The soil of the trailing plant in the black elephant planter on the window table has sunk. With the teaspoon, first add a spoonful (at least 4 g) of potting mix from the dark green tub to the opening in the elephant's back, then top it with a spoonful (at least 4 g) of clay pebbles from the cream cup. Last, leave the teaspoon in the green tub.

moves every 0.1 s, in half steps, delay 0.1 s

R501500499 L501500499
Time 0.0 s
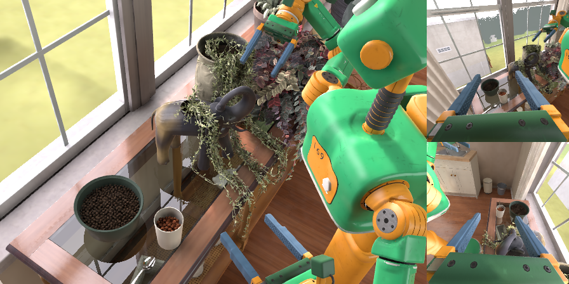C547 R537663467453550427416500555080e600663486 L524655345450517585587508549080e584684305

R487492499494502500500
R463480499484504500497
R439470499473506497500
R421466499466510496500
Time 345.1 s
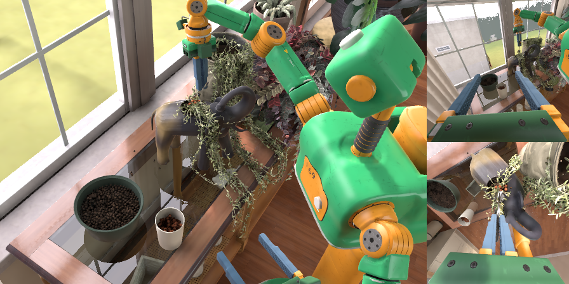C547 R503690476511598482586500550006e544649480 L524672345450517585587508549080e584701305

R503500500501500501500
hold
hold
hold
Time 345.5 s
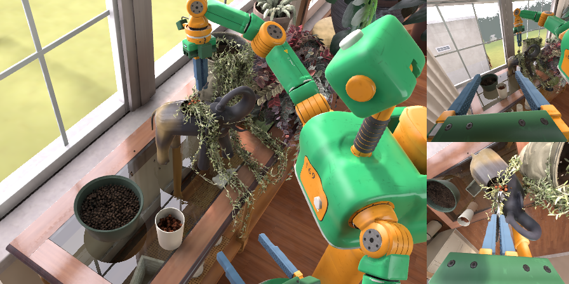C547 R503690476510598482586500550006e545649480 L524671345450517585587508549080e584701305

hold
hold
hold
hold
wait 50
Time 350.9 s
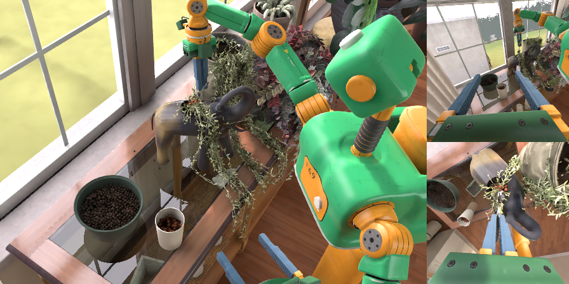C547 R503690476510598482586500550006e545649480 L524672345450517585587508549080e584701305

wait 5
R501500499500504500500
R500502497500508500500
R498504496500514500500
R496504496500518500500
R497504497499520501500
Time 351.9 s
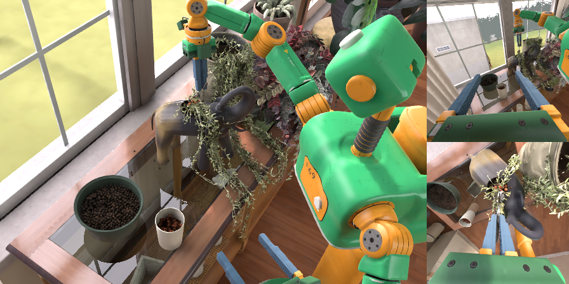C547 R502691476509598481590500544006e545650480 L524672345450517585587508549080e584701305

R498504496499516501500e500512506
R500506497500512500500
R500506497500508500500
R501506499500506500500
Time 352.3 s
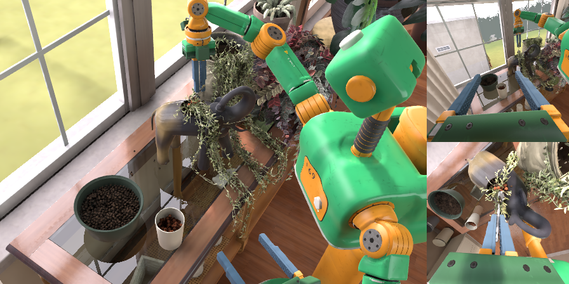C547 R501692475507598480594500534006e545652481 L524671345450517585587508549080e584701305

R501506499
R503506500500502500500
hold
R501500501
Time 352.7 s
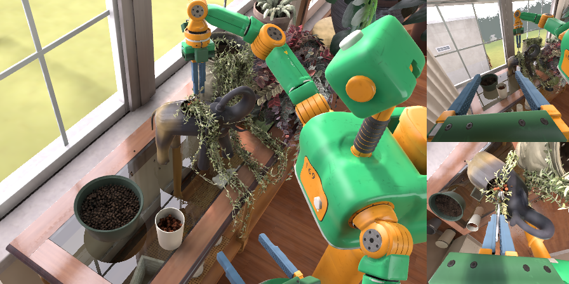C547 R501693475507598480595500532006e545653482 L524672345450517585587508549080e584701305

R501500501
R502500504
R502500507
R502500507
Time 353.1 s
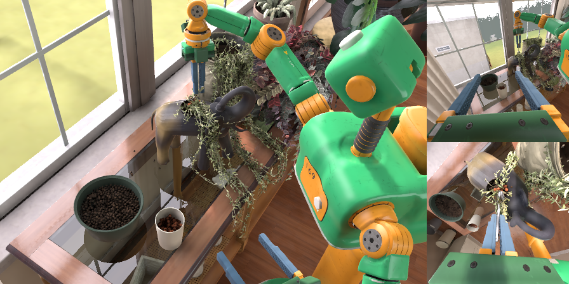C547 R501693476507598480595500532006e545652482 L524672345450517585587508549080e584701305

R500500506
R500500506501500501500
R500502506
R503502505
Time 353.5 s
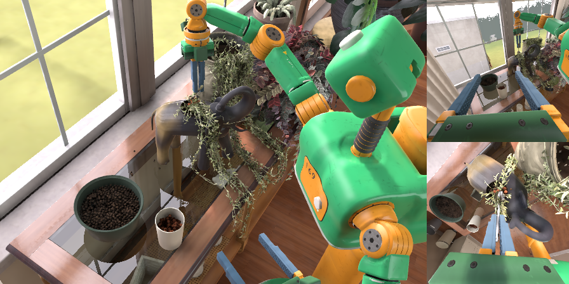C547 R500693478506598480595500532006e544652481 L524672345450517585587508549080e584701305

R503502505
R502502504
R501500501
R501494499500498500500
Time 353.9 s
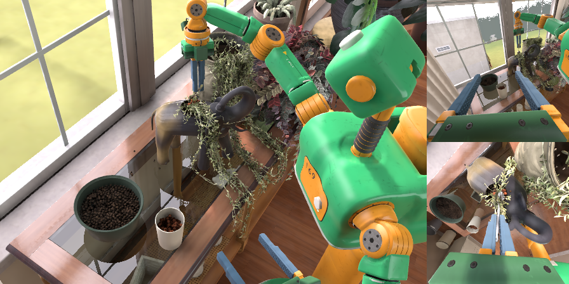C547 R500694479506598480595500532006e544653481 L524671345450517585587508549080e584701305

R503490497500496500500
R504486496500492500500
R507486495500488500500
R508488494500484500500
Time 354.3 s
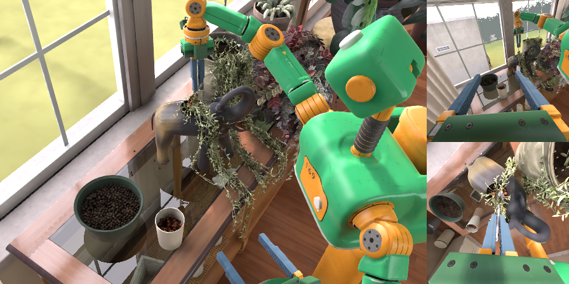C547 R500692478507598480593500536006e543651480 L524672345450517585587508549080e584701305

R509490492500480500500
R508492491500474500500e495486490
R508496491500468500500e498484490
R508496494500470500500e497488492
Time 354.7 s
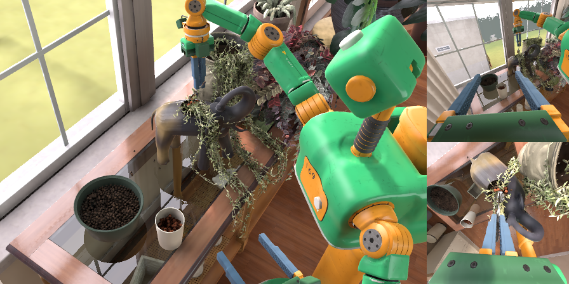C547 R502690477511598482586500550006e543649479 L524671345450517585587508549080e584701305

R507496495500478500500e498496493
R505498497500488500500e500496494
hold
hold
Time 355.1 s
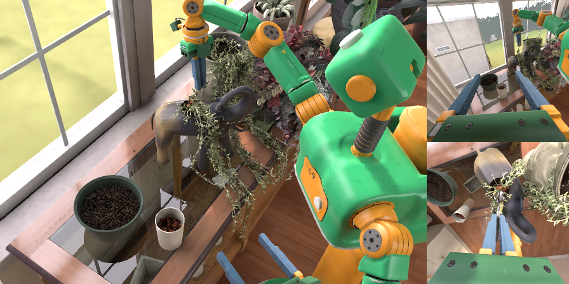C547 R502690476513598484579500562006e543648478 L524672345450517585587508549080e584701305

hold
hold
hold
hold
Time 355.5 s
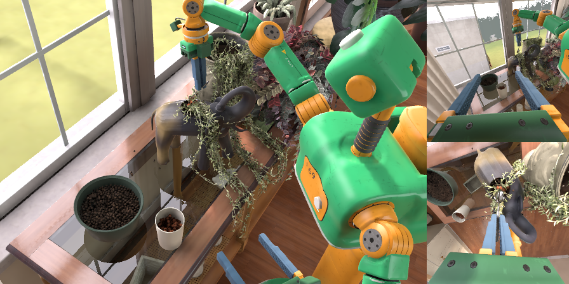C547 R502690476513598484579500562006e543648478 L524672345450517585587508549080e584701305

hold
hold
hold
hold
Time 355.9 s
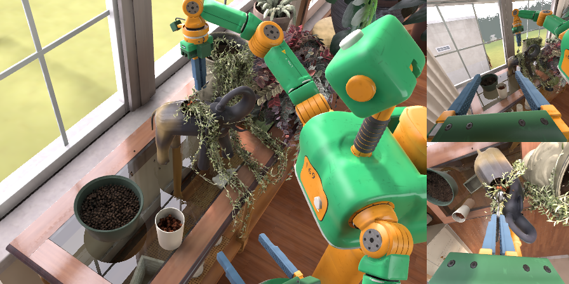C547 R502690476513598484579500562006e543648478 L524672345450517585587508549080e584701305

hold
hold
hold
hold
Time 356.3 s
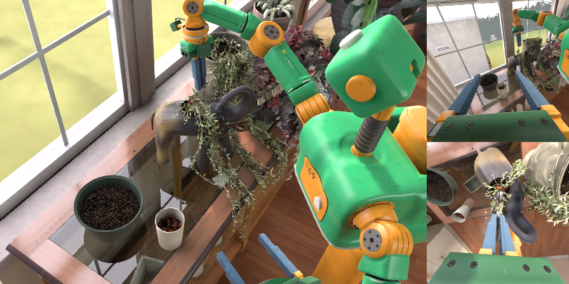C547 R502690476513598484579500562006e543648478 L524672345450517585587508549080e584701305

hold
hold
hold
hold
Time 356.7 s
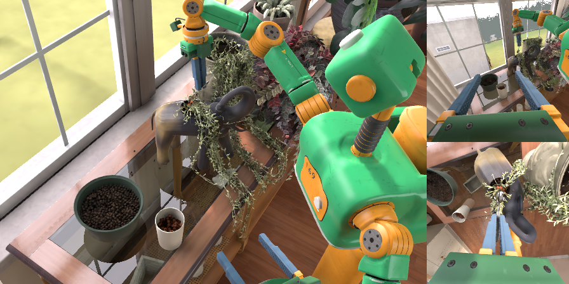C547 R502690476513598484579500562006e543648478 L524672345450517585587508549080e584701305

hold
hold
hold
hold
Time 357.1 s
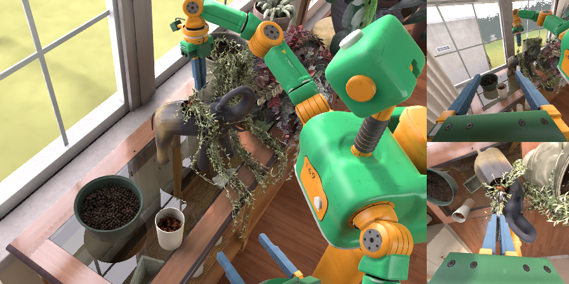C547 R502690476513598484579500562006e543648478 L524672345450517585587508549080e584701305

hold
hold
hold
hold
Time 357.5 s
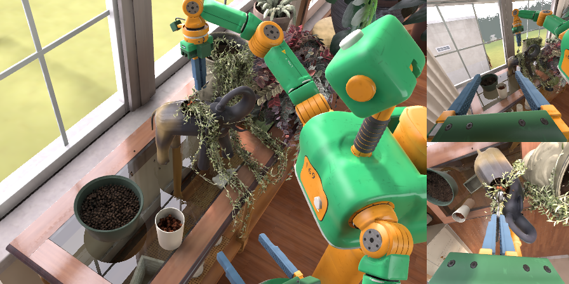C547 R502690476513598484579500562006e543648478 L524672345450517585587508549080e584701305

hold
hold
hold
hold
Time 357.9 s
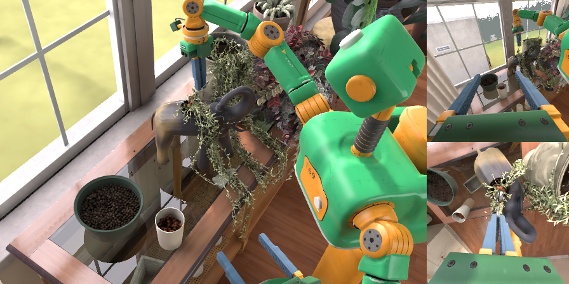C547 R502690476513598484579500562006e543648478 L524672345450517585587508549080e584701305

hold
hold
hold
hold
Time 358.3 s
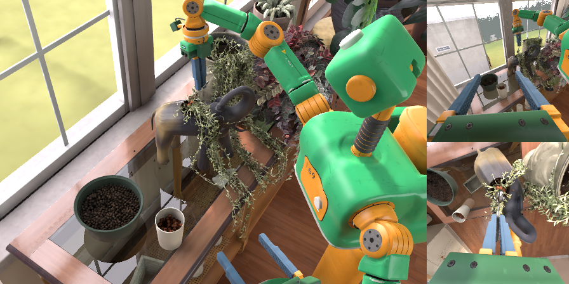C547 R502690476513598484579500562006e543648478 L524672345450517585587508549080e584701305

hold
hold
hold
hold
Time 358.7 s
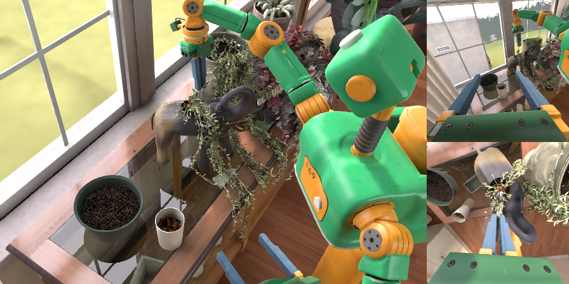C547 R502690476513598484579500562006e543648478 L524672345450517585587508549080e584701305

hold
hold
hold
hold
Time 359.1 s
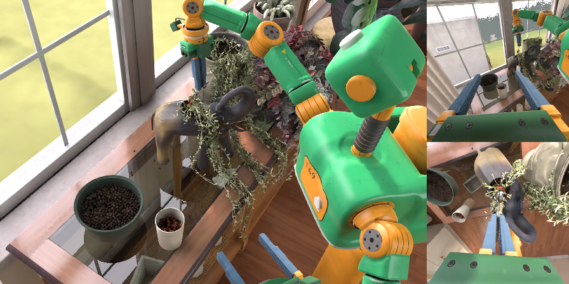C547 R502690476513598484579500562006e543648478 L524672345450517585587508549080e584701305

hold
hold
hold
hold
hold
